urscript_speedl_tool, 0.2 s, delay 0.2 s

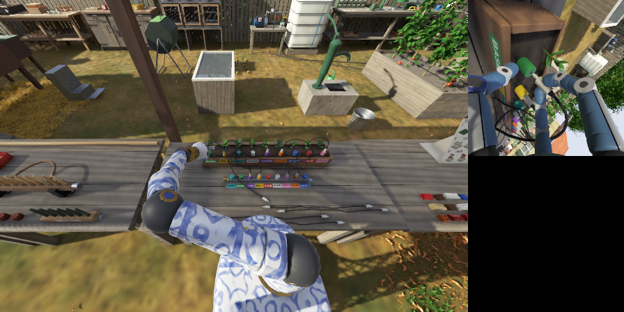R -146 673 599, 31 62 72, 19 -79 59, 35, tips 0 -52 147, 11 -3 141, -12 -3 142. Base. Head 0 51. Camera 825, 0 78 63, 100 0 0

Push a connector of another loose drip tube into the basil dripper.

speedl(in_tool([-0.005, -0.009, 0.022, 0.00, 0.00, 0.00]), a=5)
rq_move(196)
set_thumb([0.000, 0.000, 0.000])
set_index([0.000, 0.000, 0.000])
set_middle([0.000, 0.000, 0.000])
set_base([0.000, 0.000, 0.00])
set_head([0.00, 0.00])
